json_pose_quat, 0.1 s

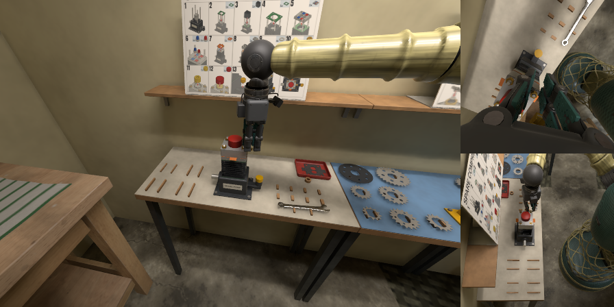R 608 -55 222, 1 1 -100, -100 -9 -1, 19. Camera 139 1 509, 82 2 -57, 2 -100 0
{"arm": {"position": [0.608, -0.055, 0.222], "rotation": [0.005, -0.738, 0.675, 0.001], "gripper": 0.019}}

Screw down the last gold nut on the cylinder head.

{"arm": {"position": [0.605, -0.055, 0.222], "rotation": [0.005, -0.711, 0.703, 0.001], "gripper": 0.000}}
